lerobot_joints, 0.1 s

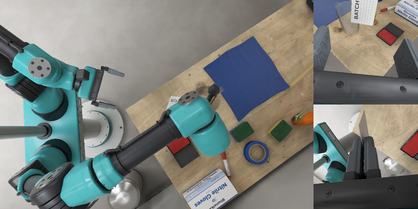R joints -27 41 54 9 90 146, 654 3 1231, -16 43 -89, 85 -39 -34, 2. L joints -36 -5 125 74 -22 87, 449 82 1258, 90 -33 -28, -38 -91 -15, 94. Camera 558 -45 1856, 3 11 -99, 99 -12 1
{"right_j1.pos": -26.9, "right_j2.pos": 41.0, "right_j3.pos": 54.5, "right_j4.pos": 9.0, "right_j5.pos": 90.4, "right_j6.pos": 146.2, "right_grip.pos": 2, "left_j1.pos": -36.1, "left_j2.pos": -5.1, "left_j3.pos": 125.1, "left_j4.pos": 73.7, "left_j5.pos": -21.7, "left_j6.pos": 86.9, "left_grip.pos": 100}

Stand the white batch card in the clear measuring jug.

{"right_j1.pos": -28.1, "right_j2.pos": 45.9, "right_j3.pos": 49.0, "right_j4.pos": 0.9, "right_j5.pos": 87.1, "right_j6.pos": 145.7, "right_grip.pos": 6, "left_j1.pos": -30.7, "left_j2.pos": -10.0, "left_j3.pos": 126.7, "left_j4.pos": 78.7, "left_j5.pos": -19.1, "left_j6.pos": 80.0, "left_grip.pos": 100}
